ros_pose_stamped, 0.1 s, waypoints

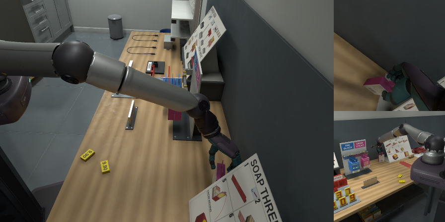R 725 -375 105, -17 -26 -95, 84 -54 0, 38, tips 15 21 124, 21 74 125, 4 75 125, -12 73 122, -28 75 109. Camera 382 -717 702, 29 72 -63, 94 -34 4
pose: {position: {x: 0.7247, y: -0.3752, z: 0.1046}, orientation: {x: 0.867, y: 0.474, z: -0.136, w: 0.073}}
gripper: {position: 0.0379}
thumb: {thumb_x: 0.0152, thumb_y: 0.0214, thumb_z: 0.1242}
index: {index_x: 0.0209, index_y: 0.0736, index_z: 0.1253}
middle: {middle_x: 0.0044, middle_y: 0.0749, middle_z: 0.1250}
ring: {ring_x: -0.0123, ring_y: 0.0732, ring_z: 0.1219}
little: {little_x: -0.0275, little_y: 0.0750, little_z: 0.1093}

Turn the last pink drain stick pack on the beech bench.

pose: {position: {x: 0.7212, y: -0.3802, z: 0.0833}, orientation: {x: 0.869, y: 0.470, z: -0.134, w: 0.075}}
gripper: {position: 0.0333}
thumb: {thumb_x: 0.0153, thumb_y: 0.0259, thumb_z: 0.1236}
index: {index_x: 0.0210, index_y: 0.0704, index_z: 0.1253}
middle: {middle_x: 0.0044, middle_y: 0.0726, middle_z: 0.1250}
ring: {ring_x: -0.0123, ring_y: 0.0708, ring_z: 0.1219}
little: {little_x: -0.0270, little_y: 0.0730, little_z: 0.1093}
